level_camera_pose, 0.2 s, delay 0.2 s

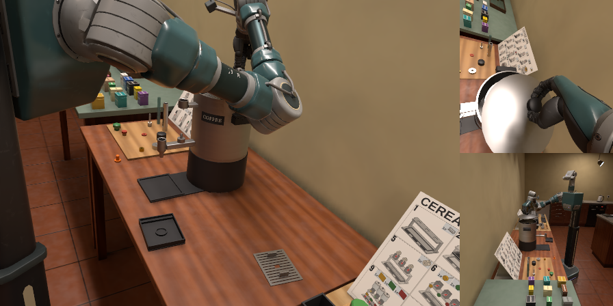R 55 242 1064, 0 100 0, 15 0 99, 27, tips 15 25 124, 24 67 125, 6 68 125, -10 43 56, -22 41 51. Base. Camera 656, 5 45 89, 99 -12 0
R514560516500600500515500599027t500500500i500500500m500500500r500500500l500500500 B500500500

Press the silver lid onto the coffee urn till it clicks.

R506565523500600500515500599013t503529490i497484495m500484494
